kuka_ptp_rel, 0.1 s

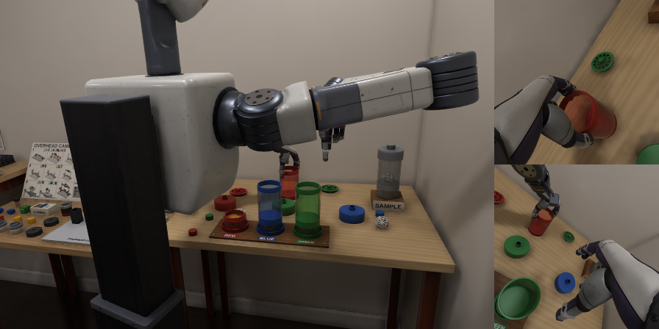R joints 114 65 -116 126 64 -55 56, 505 -221 1093, 4 1 -100, 96 26 4, 96, tips 15 -12 123, 24 106 124, 7 107 125, -10 41 66, -22 40 60. L joints 70 9 -80 57 46 -55 40, 717 -6 930, 0 0 -100, -96 26 0, 72, tips 15 -3 125, 24 -90 125, 6 -90 125, -10 -40 63, -21 -39 56. Torso joints 773. Base. Camera -520 -517 1391, 83 47 -30, 48 -87 -5

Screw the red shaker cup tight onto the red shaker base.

L: PTP_REL {A1 0.37, A2 0.23, A3 0.23, A4 0.63, A5 0.16, A6 -0.65, A7 0.03}
L: GRIP(57.8)
L: SET_index({index_x 0.1, index_y 1.0, index_z -0.6})
L: SET_middle({middle_x 0.0, middle_y 1.3, middle_z 0.0})
L: SET_little({little_x 0.2, little_y -0.5, little_z -1.6})
